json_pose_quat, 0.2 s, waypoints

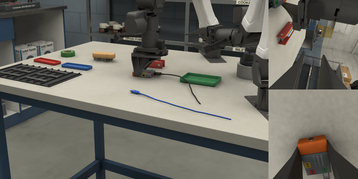R 389 -43 17, -1 0 -100, -46 -89 1, 44. L 223 -7 133, 73 -67 -12, 7 -10 99, 30. Camera 470 1230 365, -5 -95 -31, -100 5 -1
{"right": {"position": [0.389, -0.043, 0.017], "rotation": [0.002, 0.971, -0.238, -0.006], "gripper": 0.044}, "left": {"position": [0.223, -0.007, 0.133], "rotation": [0.603, 0.690, 0.291, 0.276], "gripper": 0.030}}

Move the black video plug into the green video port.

{"right": {"position": [0.394, -0.042, 0.017], "rotation": [-0.003, 0.971, -0.237, 0.000], "gripper": 0.039}, "left": {"rotation": [0.606, 0.689, 0.292, 0.271]}}
